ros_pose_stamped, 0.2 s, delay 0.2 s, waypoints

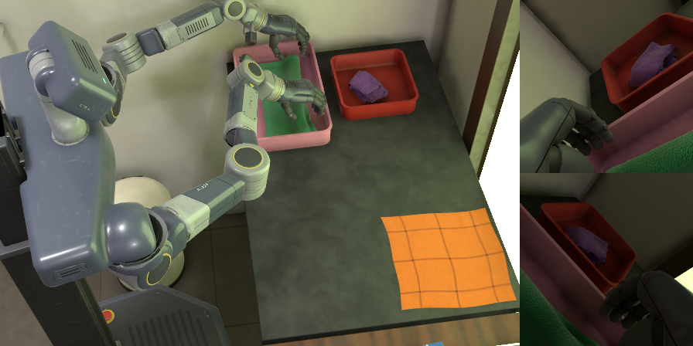R 587 236 75, 20 -5 -98, 98 4 20, 45, tips 15 17 124, 21 76 125, 4 77 125, -13 77 121, -27 79 109. L 636 453 76, 21 -5 -98, -96 17 -21, 45, tips 15 -17 124, 21 -76 126, 4 -77 125, -13 -77 122, -27 -79 109. Base. Camera 110 -959 1429, 17 60 -78, 94 -33 -5
right_pose: {position: {x: 0.5865, y: 0.2357, z: 0.0751}, orientation: {x: 0.692, y: 0.715, z: 0.053, w: 0.087}}
right_gripper: {position: 0.0449}
right_thumb: {thumb_x: 0.0150, thumb_y: 0.0166, thumb_z: 0.1242}
right_index: {index_x: 0.0208, index_y: 0.0764, index_z: 0.1254}
right_middle: {middle_x: 0.0045, middle_y: 0.0767, middle_z: 0.1248}
right_ring: {ring_x: -0.0130, ring_y: 0.0768, ring_z: 0.1213}
right_little: {little_x: -0.0274, little_y: 0.0794, little_z: 0.1091}
left_pose: {position: {x: 0.6357, y: 0.4533, z: 0.0764}, orientation: {x: -0.640, y: 0.761, z: -0.085, w: 0.064}}
left_gripper: {position: 0.0449}
left_thumb: {thumb_x: 0.0154, thumb_y: -0.0168, thumb_z: 0.1242}
left_index: {index_x: 0.0209, index_y: -0.0765, index_z: 0.1256}
left_middle: {middle_x: 0.0040, middle_y: -0.0769, middle_z: 0.1253}
left_ring: {ring_x: -0.0128, ring_y: -0.0769, ring_z: 0.1217}
left_little: {little_x: -0.0272, little_y: -0.0788, little_z: 0.1091}
base: {forward: 0.0000, left: 0.0000, turn_left: 0.000}

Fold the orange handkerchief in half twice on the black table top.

right_pose: {position: {x: 0.6047, y: 0.1973, z: 0.1351}, orientation: {x: 0.691, y: 0.717, z: 0.049, w: 0.084}}
right_gripper: {position: 0.0443}
right_thumb: {thumb_x: 0.0152, thumb_y: 0.0165, thumb_z: 0.1241}
right_index: {index_x: 0.0208, index_y: 0.0771, index_z: 0.1251}
right_middle: {middle_x: 0.0043, middle_y: 0.0772, middle_z: 0.1248}
right_ring: {ring_x: -0.0130, ring_y: 0.0771, ring_z: 0.1213}
right_little: {little_x: -0.0271, little_y: 0.0792, little_z: 0.1099}
left_pose: {position: {x: 0.6539, y: 0.4150, z: 0.1364}, orientation: {x: -0.640, y: 0.761, z: -0.085, w: 0.064}}
left_thumb: {thumb_x: 0.0153, thumb_y: -0.0163, thumb_z: 0.1246}
left_index: {index_x: 0.0210, index_y: -0.0770, index_z: 0.1256}
left_ring: {ring_x: -0.0129, ring_y: -0.0772, ring_z: 0.1215}
left_little: {little_x: -0.0271, little_y: -0.0789, little_z: 0.1091}
base: {forward: 0.0001, left: 0.0000, turn_left: 0.000}
